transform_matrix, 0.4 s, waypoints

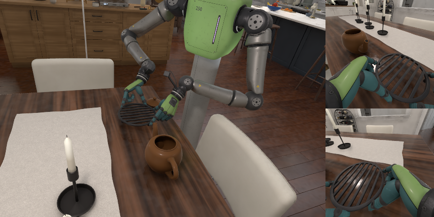R 467 -114 50, 31 53 -79, 86 -51 0, 74, tips 15 -13 122, 15 108 123, 6 44 74, -10 40 66, -21 39 60. L 466 12 51, 32 -51 -80, -84 -54 1, 74, tips 17 14 121, 15 -107 123, 6 -43 74, -10 -40 66, -22 -39 59. Camera 1132 517 640, -69 -48 -54, -62 77 12
right matrix: 0.408 0.858 0.313 0.467 0.676 -0.514 0.528 -0.114 0.613 -0.004 -0.790 0.050; gripper: 0.074; thumb: 0.015 -0.013 0.122; index: 0.015 0.108 0.123; middle: 0.006 0.044 0.074; ring: -0.010 0.040 0.066; little: -0.021 0.039 0.060
left matrix: 0.433 -0.844 0.316 0.466 -0.669 -0.536 -0.515 0.012 0.604 0.011 -0.797 0.051; gripper: 0.074; thumb: 0.017 0.014 0.121; index: 0.015 -0.107 0.123; middle: 0.006 -0.043 0.074; ring: -0.010 -0.040 0.066; little: -0.022 -0.039 0.059

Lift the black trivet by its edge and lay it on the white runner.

right matrix: 0.390 0.869 0.305 0.533 0.681 -0.495 0.540 -0.148 0.620 -0.003 -0.785 0.057; gripper: 0.059; thumb: 0.017 -0.009 0.124; index: 0.021 0.091 0.128; middle: 0.006 0.043 0.074; little: -0.021 0.038 0.060
left matrix: 0.416 -0.855 0.310 0.531 -0.673 -0.519 -0.527 -0.036 0.612 0.011 -0.791 0.059; gripper: 0.061; thumb: 0.018 0.017 0.120; index: 0.021 -0.092 0.128
